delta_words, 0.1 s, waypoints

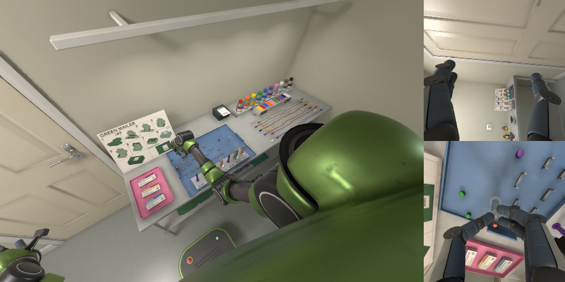R -206 813 519, 0 100 0, 90 0 -45, 4, tips 0 -9 139, 12 12 143, -12 13 143. L -641 511 23, -92 0 39, 0 100 0, 126, tips 0 75 145, 12 -74 147, -12 -74 147. Base. Head -33 52. Camera 899, 0 78 62, 100 0 0

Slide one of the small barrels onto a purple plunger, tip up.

R down 11 tipaway 0 open 14t500489505i500508503m500507504 L right 0 tipnear 1 B500500500
